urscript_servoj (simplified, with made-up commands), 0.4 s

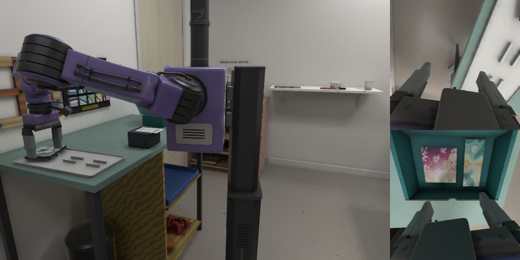R joints 126 105 70 79 -58 -125 23, 327 -706 117, 3 -3 -100, -8 -100 3, 94. L joints 114 33 63 91 -45 -92 71, 542 147 109, 2 2 -100, -13 -99 -3, 94. Torso joints 738. Base. Camera -59 860 383, 14 -96 -26, -99 -14 0
right: servoj([2.1962, 1.8266, 1.2188, 1.3834, -1.0167, -2.1851, 0.4096])
right: rq_move(0)
left: servoj([1.9856, 0.5744, 1.0952, 1.5917, -0.7767, -1.6002, 1.2467])
left: rq_move(0)
set_torso([0.738])
set_base([0.000, 0.000, 0.0000])

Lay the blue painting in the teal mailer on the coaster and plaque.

right: servoj([2.1926, 1.9066, 1.1972, 1.8012, -0.9933, -2.1713, 0.4534])
left: servoj([1.9332, 0.4878, 1.1318, 1.4908, -0.8231, -1.6142, 1.0649])
set_base([0.000, 0.000, 0.0005])
